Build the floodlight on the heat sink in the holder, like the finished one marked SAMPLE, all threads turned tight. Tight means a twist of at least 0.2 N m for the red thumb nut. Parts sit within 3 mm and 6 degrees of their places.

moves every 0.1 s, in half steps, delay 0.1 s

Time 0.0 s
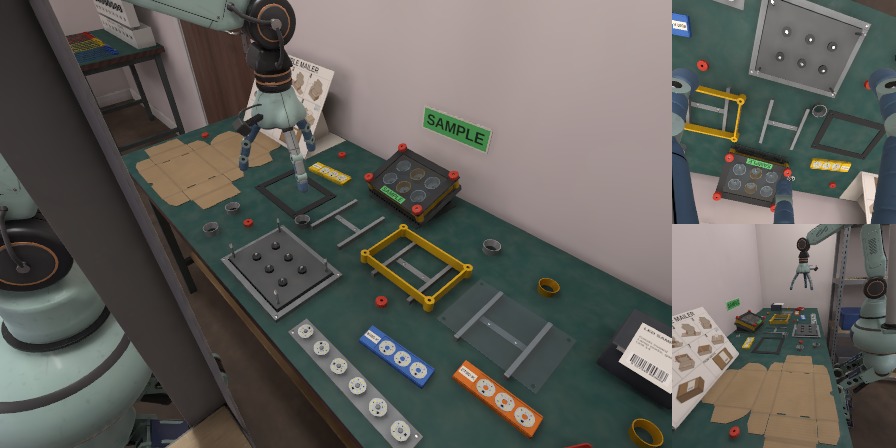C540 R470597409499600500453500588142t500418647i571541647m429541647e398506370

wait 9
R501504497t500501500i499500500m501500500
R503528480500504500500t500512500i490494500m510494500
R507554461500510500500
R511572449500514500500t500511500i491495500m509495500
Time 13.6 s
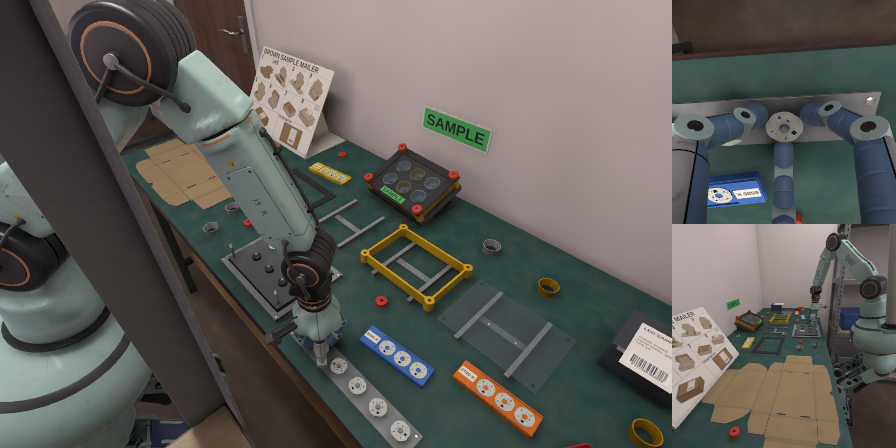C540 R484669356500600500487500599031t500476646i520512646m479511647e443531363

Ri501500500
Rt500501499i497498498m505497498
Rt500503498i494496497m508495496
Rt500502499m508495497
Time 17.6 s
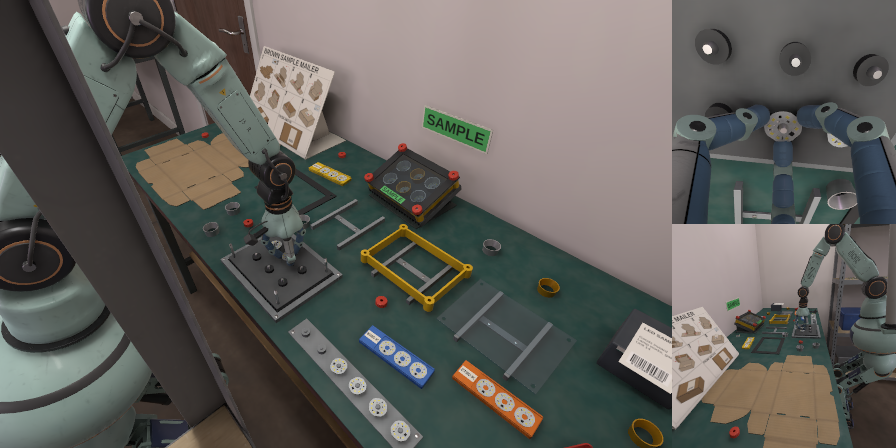C540 R462666416500600500466500594027t500478646i518511646m481510646e429527392

Rt500496500i503502500m497501500
Rt500495500i504502500m496502500
Rt500496500
hold
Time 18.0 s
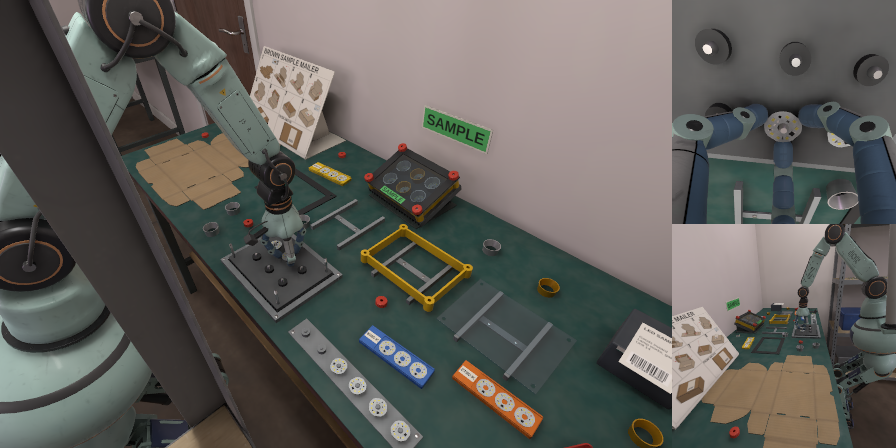C540 R462666416500600500466500594031t500475646i520512646m479511646e429527392

Ri502501501m497501501
Rt500498501i502501501
Ri502502501
hold
Ri502502501m497501501
Ri502502501
R499500498
R500478496
R506458487t500501500
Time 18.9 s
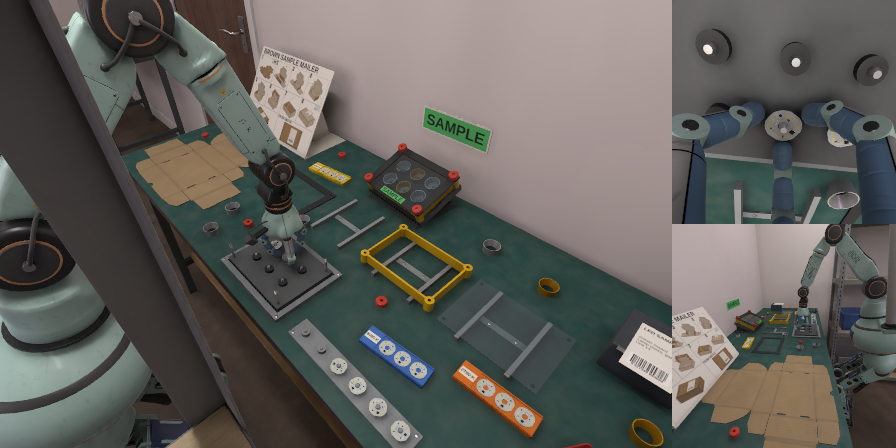C540 R462666416500600500466500594038t500472646i522514646m476512647e429526392

R521462454500504500500i501500500m500501500
R536480418500508500500t500501500i500499500m501501500
R543492403500508500500
R544496400498508501500
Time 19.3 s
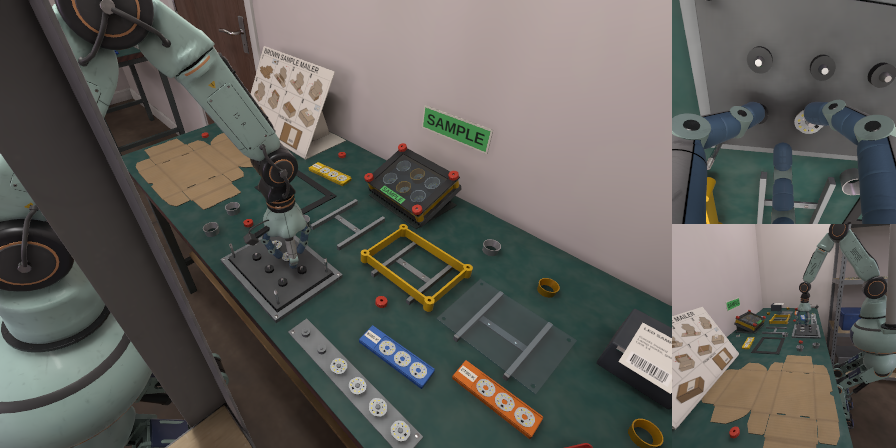C540 R466659406500600500469500595039t500473646i524514647m475513647e426522385

R544498400498510501500
R545498402498508501500
R544498400497508499500
R542498401497508499500
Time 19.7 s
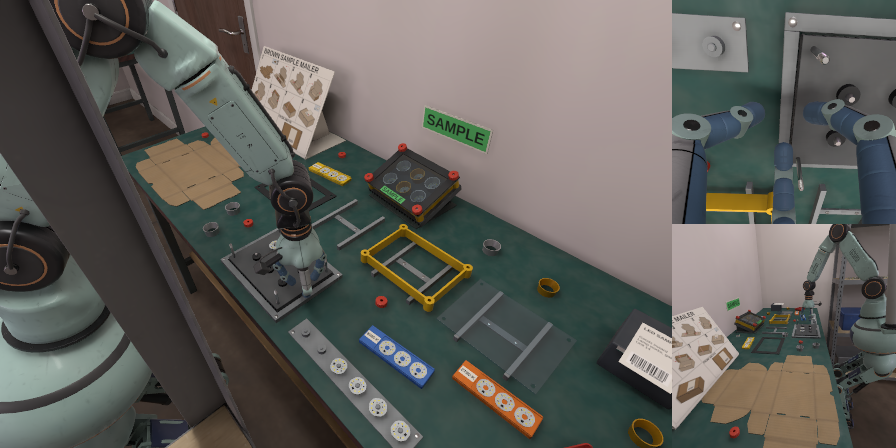C540 R476658385499600501475499597038t500473647i523514647m476514647e431522376

R542498401499508498500
R544500400500508500500
R544498400498508501500
R541500405497508499500
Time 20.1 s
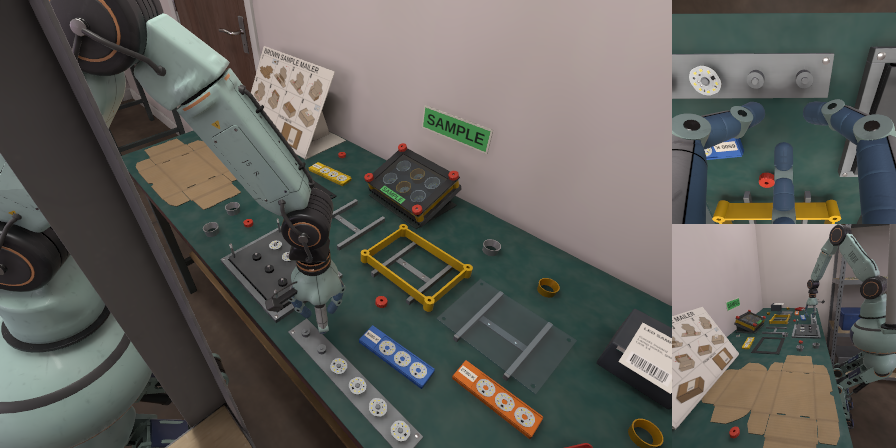C540 R485658363500600501481499598038t500473647i523514647m476514647e435524366

R531510424497508499500
R522520449
R512516474
hold
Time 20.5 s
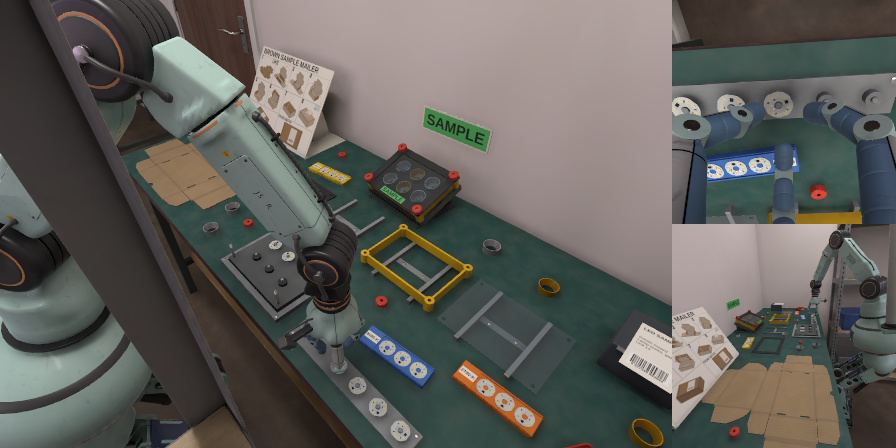C540 R492660346499600501486499599038t500473647i523514647m476514647e441529358

hold
hold
R500524504
R500544504
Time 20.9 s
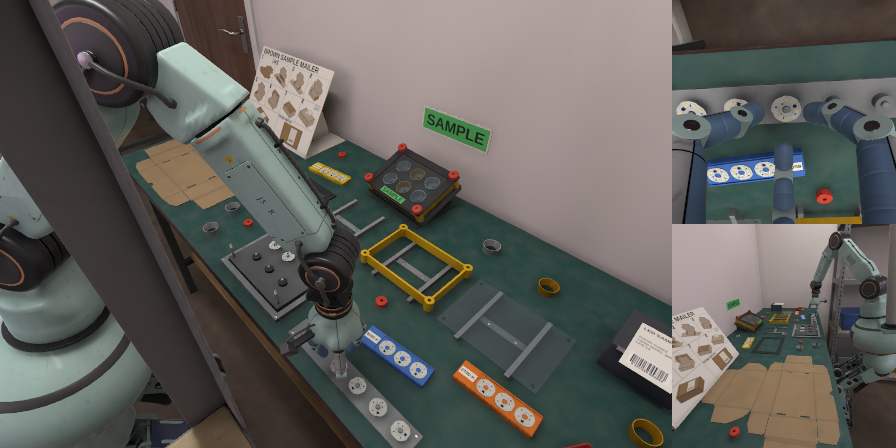C540 R493660345500600500486500599038t500473647i523514647m476514647e441529358

R500544504
R501530502
R500516500
hold
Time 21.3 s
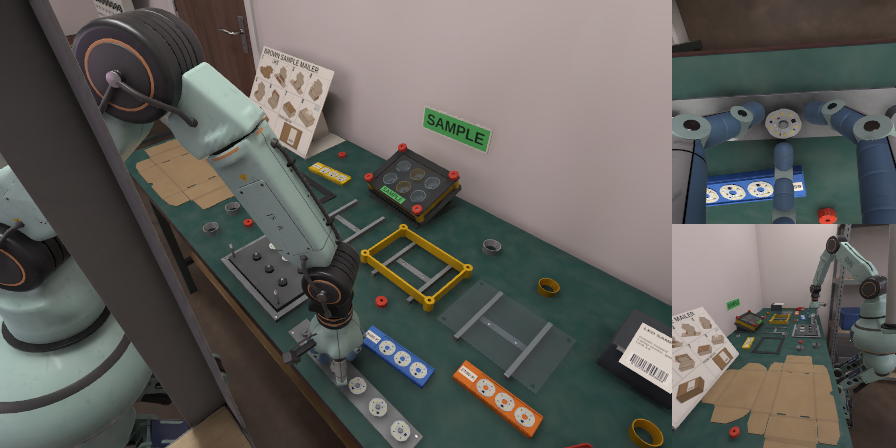C540 R493669346500600500486500599038t500473647i523514647m476514647e446534358

hold
Rt500505500i496497500m505497500
hold
Rt500505500i496497500m505497500
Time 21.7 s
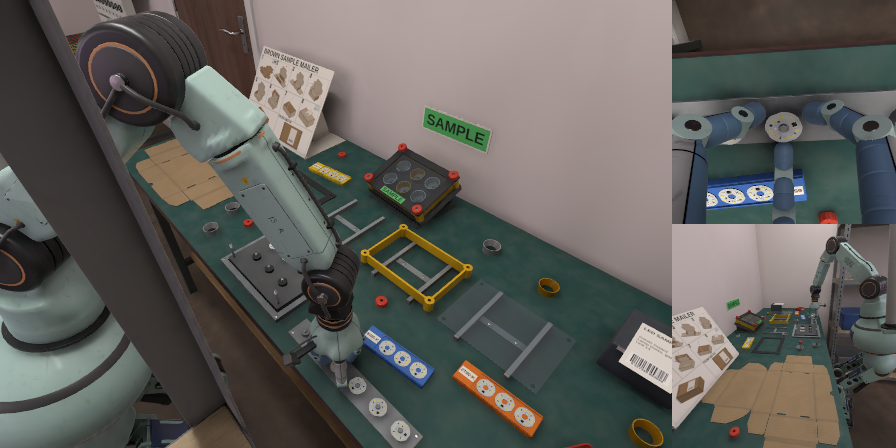C540 R493669346500600500486500599035t500475647i522512647m478513647e446534358

Rt500505500i495498500m506497500
Rt500505500i495498500m503499500
Rt500503499i496498498m505497498
Rt500504497i494496496m507496496
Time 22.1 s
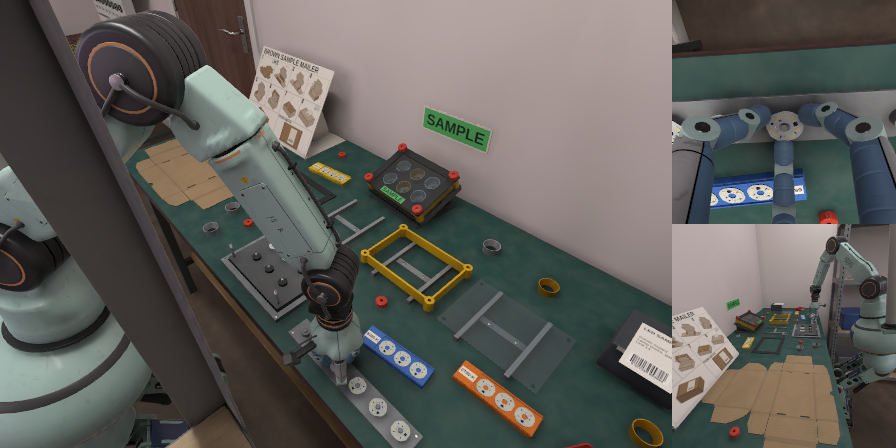C540 R493669346500600500486500599028t500479647i519511648m480511648e446534358

hold
Rt500504498i495497497m506497497
Ri495497498
hold
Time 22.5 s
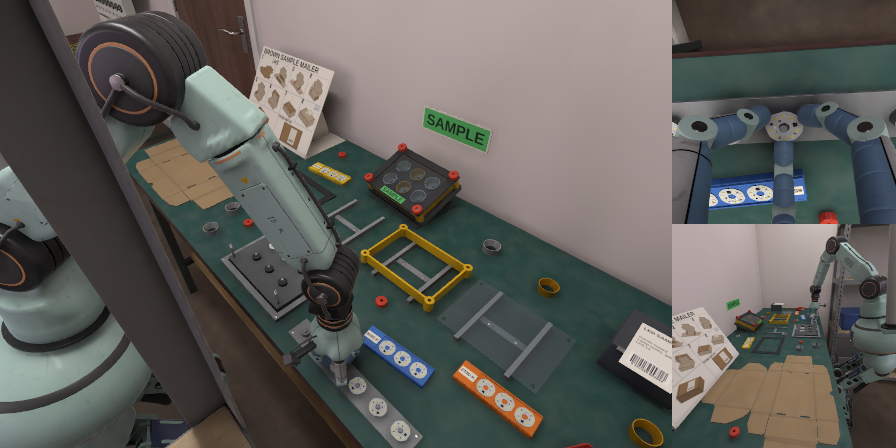C540 R493669346500600500486500599027t500478646i519510646m481510647e446534358

R500496500
R498476501
R495456510
R486454542500498500500
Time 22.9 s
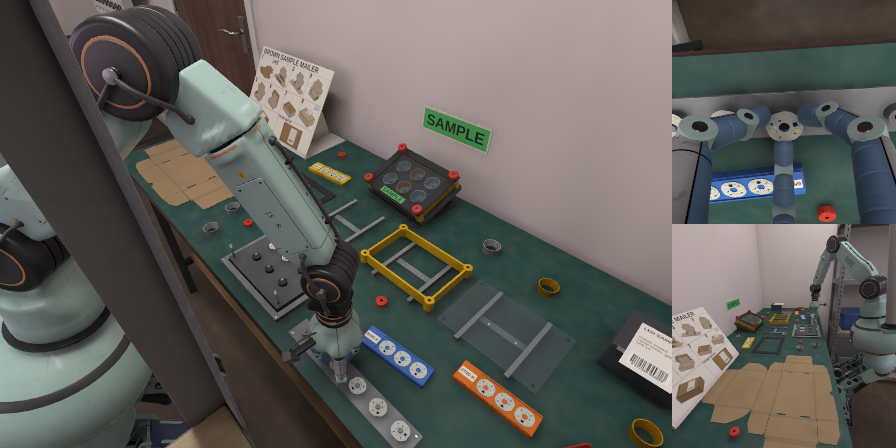C540 R492666346500600500486500599027t500478646i519510646m481510647e445533358

R474464574500496500500
R467474594500494500500
R462480599501492502500
R463482601501492502500
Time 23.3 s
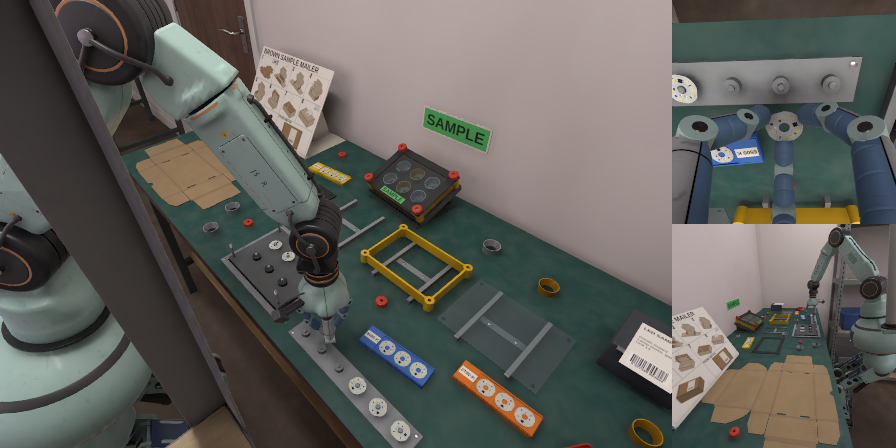C540 R486659363500600499483501599027t500478646i519510646m481510647e437526365

R463482601503494501500
R463484601503494501500
R462484599501494502500
R463482601500494500500
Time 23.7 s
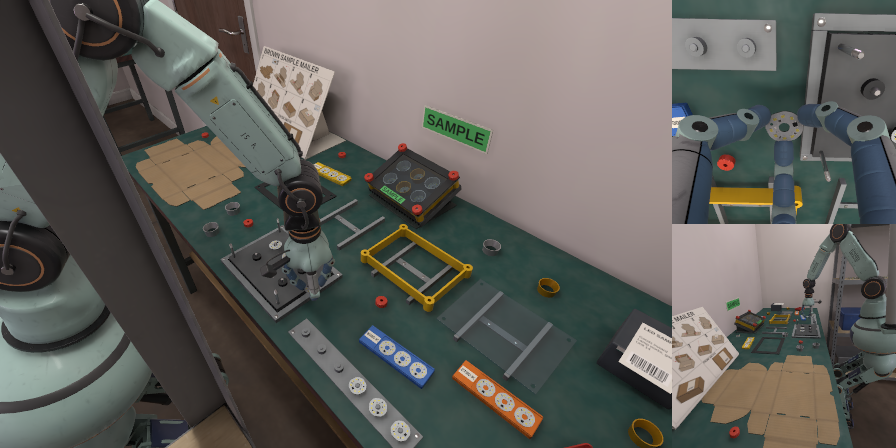C540 R478655385500600499478501598027t500479646i519510646m481511647e430521374

R466486596502494499500
R473500576503494501500
R481512552
R491510527503498501500
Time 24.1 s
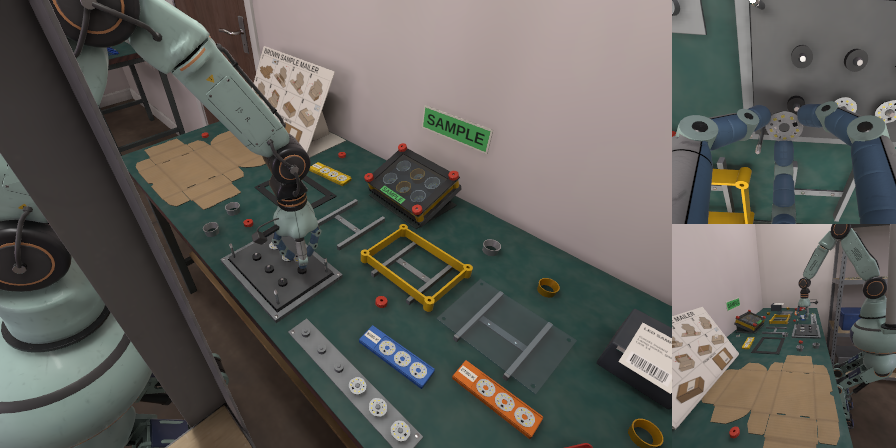C540 R471653403500600499474501596027t500479646i519510646m481511647e425520382

hold
hold
hold
R503526501
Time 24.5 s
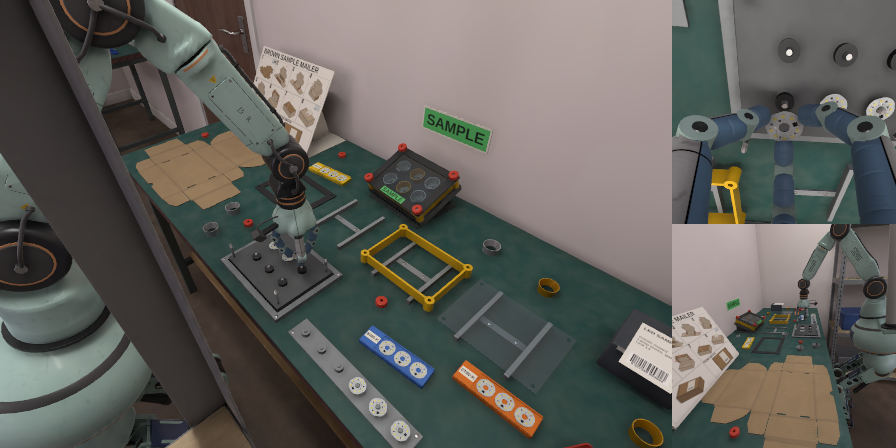C540 R471654405500600500473500596027t500479646i519510646m481511647e426521383

R503550501
R501550502
R500536500
R500526500
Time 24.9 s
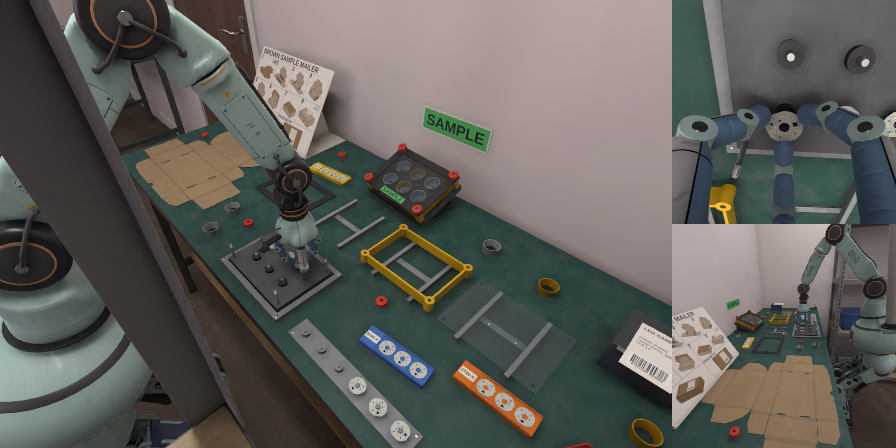C540 R471663406500600500473500596027t500479646i519510646m481511647e431525386

R500518500
R500510500
Rt500503499i496498499m504498499
Rt500501500i499499500m501499500
Rt500499500i501501500m499501500
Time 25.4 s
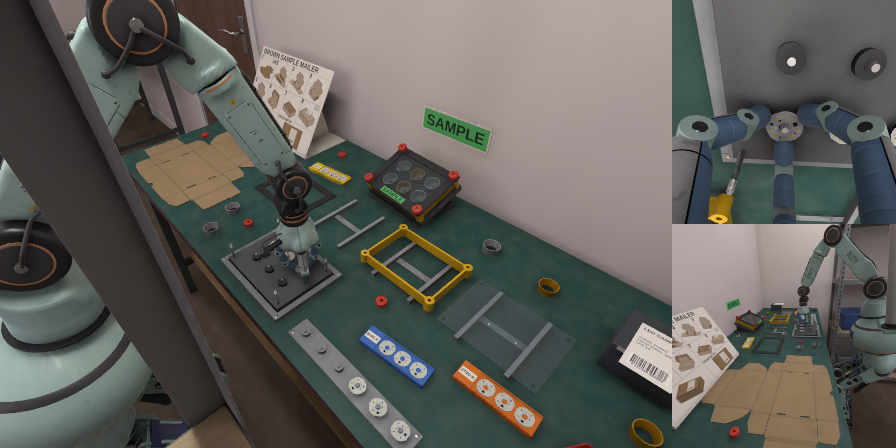C540 R471666406500600500473500596027t500479646i519510646m482511646e433527387

Rt500496500i503502500m497502500
Rt500494500i505503500m495503500
Rt500495500
hold
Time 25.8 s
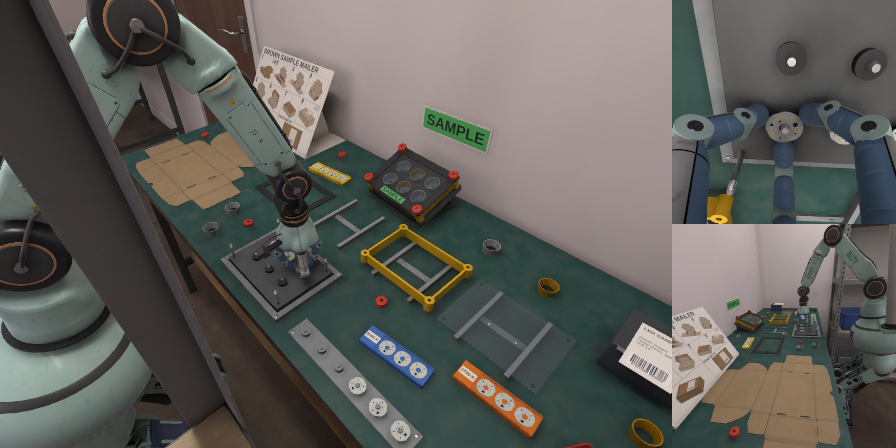C540 R471666406500600500473500596032t500476646i521512646m479512646e433527387

Rt500497501i503502501m496502501
Rt500497501i503502501
Ri504502501
Rt500496501m497502501
hold
Ri503502501m497502501
R500498500
R500476500
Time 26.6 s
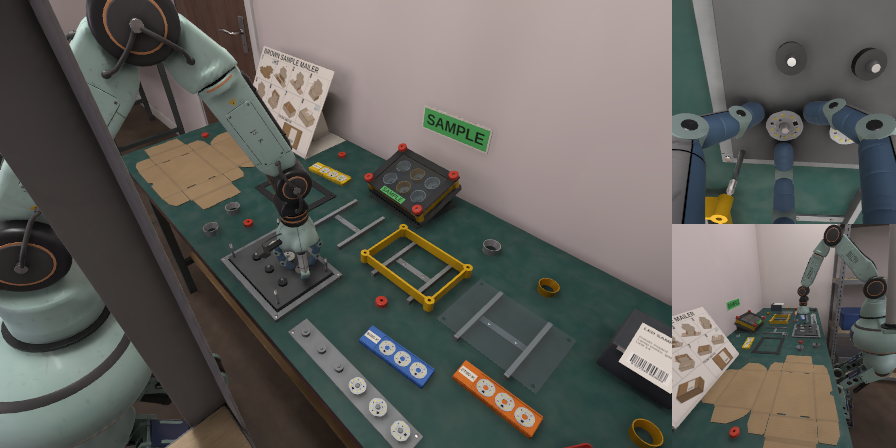C540 R471666406500600500473500596039t500472646i525514646m476514646e433527387

R502452493
R513440465500502500500t500504499i495498499m505497498
R527446436500504500500t500502500i498499500m502499500
R538470413498504501500t500504499i495498498m505497498
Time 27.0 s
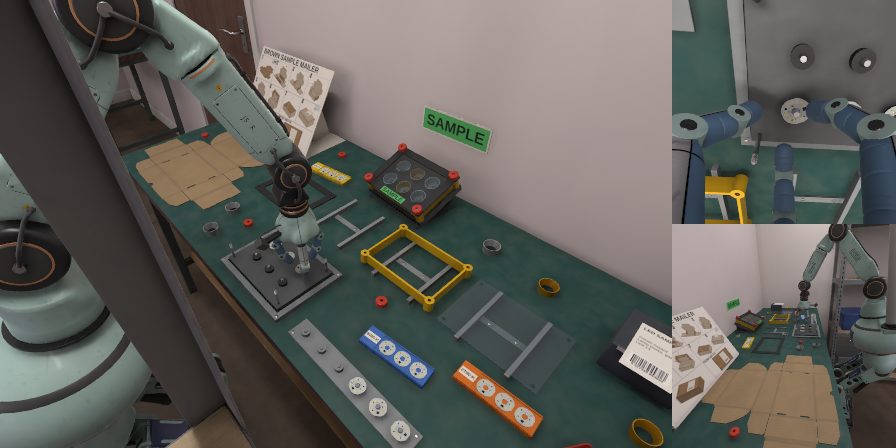C540 R473656401500600500474500597040t500472646i525514646m476514646e428522383

R544494400498506501500t500499500i500500501m500500501
R545508398500506500500t500499500m499501500
R543510398498506501500i501501501m498501501
R544508396497506499500
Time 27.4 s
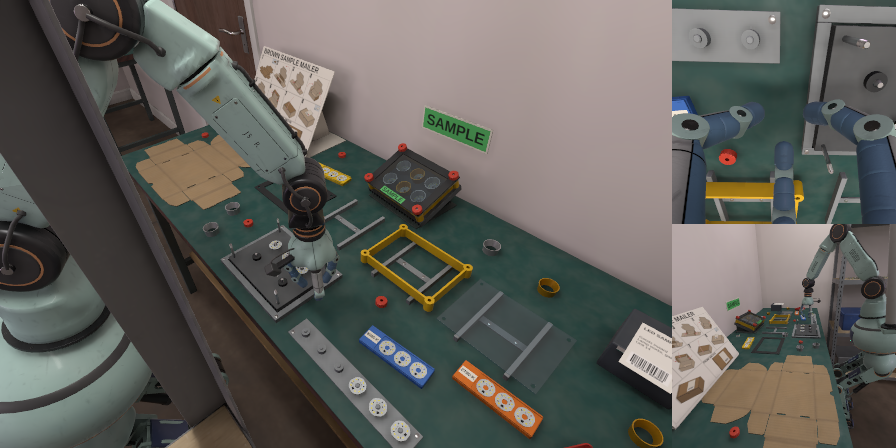C540 R482654379500600501478499598038t500472646i524514647m477513646e430522374

R544508396497506499500
R544508396497506499500
R542508397498506501500
R544508396500506500500
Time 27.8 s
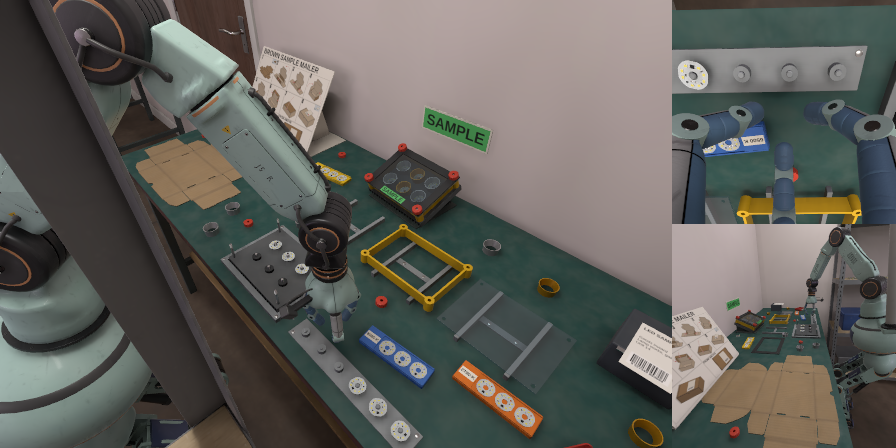C540 R492656357500600500483500598039t500472646i523514647m476514647e437525365

R542508401499506498500
R534516421
R522524449497502499500
R512518474
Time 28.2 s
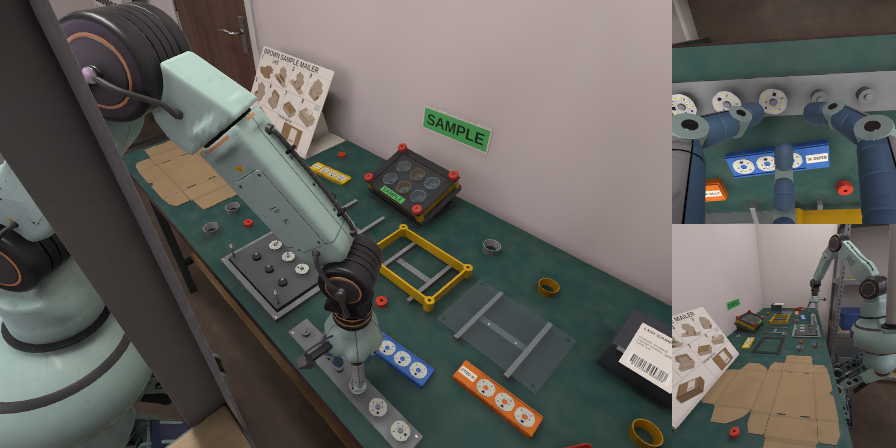C540 R500659338500600501486499599039t500472646i523514647m476514647e444531354

hold
hold
R499500503
hold
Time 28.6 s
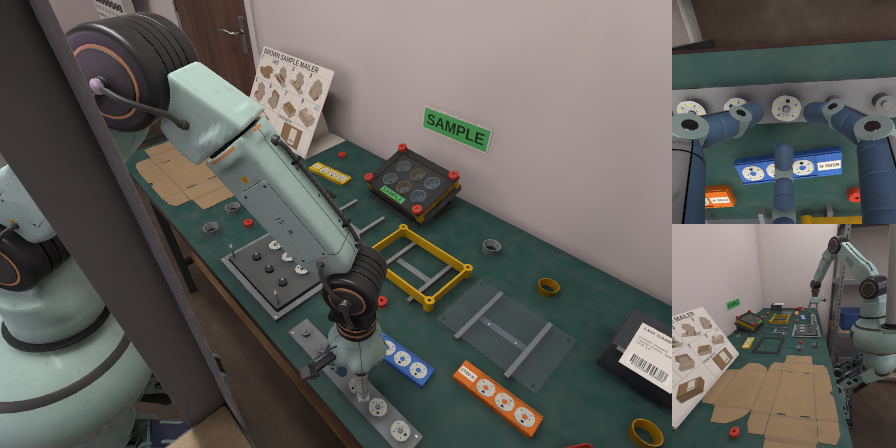C540 R501660336500600500486500599039t500472646i523514647m476514647e445533353

hold
R501524502
R499546503
R501544502
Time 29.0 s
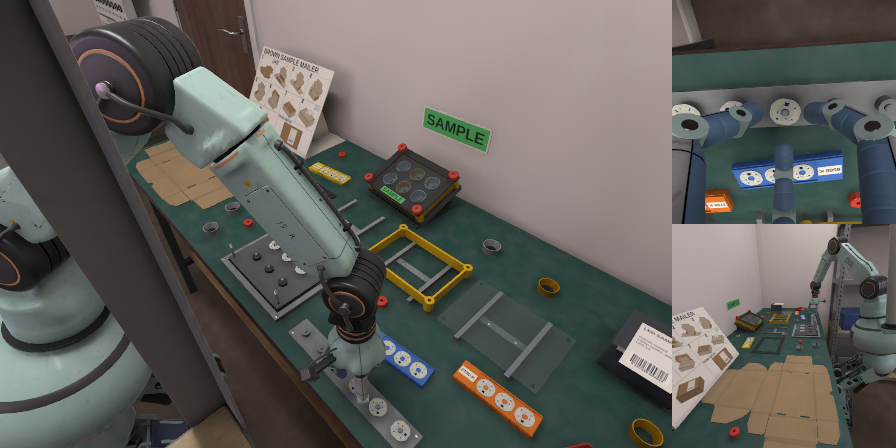C540 R501664336500600500486500599039t500472646i523514647m476514647e446535353

R500530500
R500516500
hold
hold
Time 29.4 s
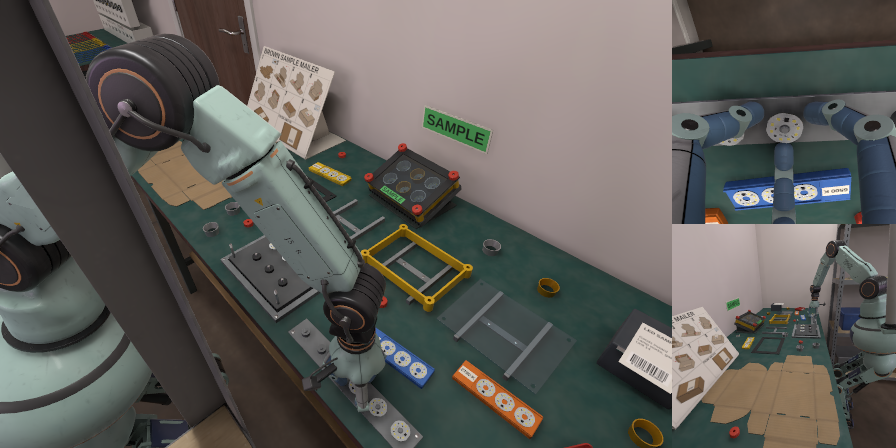C540 R501670336500600500486500599039t500472646i523514647m476514647e450539352

Rt500504500i496497500m504498500
hold
Rt500504500i496497500m504497500
Rt500504500i496497500m505497500
Rt500504500i496498500
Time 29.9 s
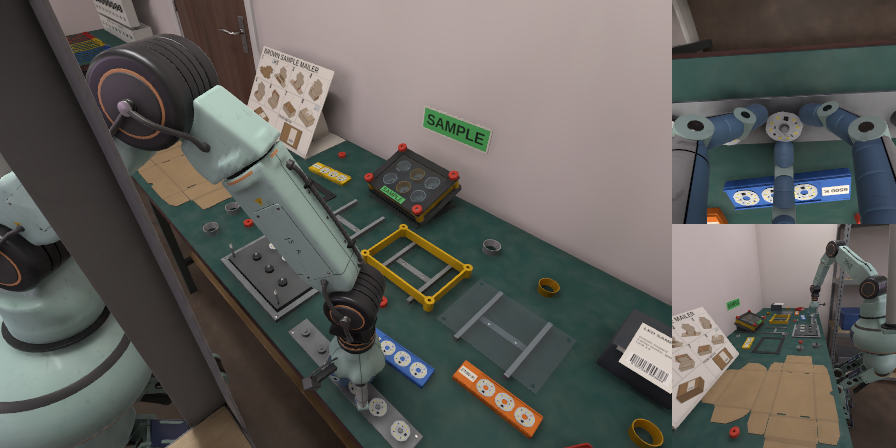C540 R501669336500600500486500599030t500476646i520511647m480511647e450539352

Rt500504501i499500500m501500500
Rt500501499i497498498m504498498
Rt500503498i493496497m507496497
hold
hold
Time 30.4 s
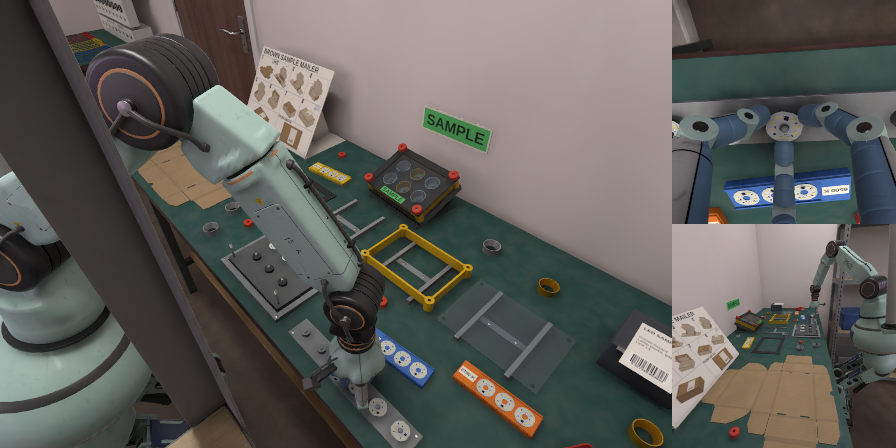C540 R501669336500600500486500599028t500478646i519511647m481511647e450539352

R498478501i495497498
R494454507
R476452533500494500500
R458462558500488500500t500504499
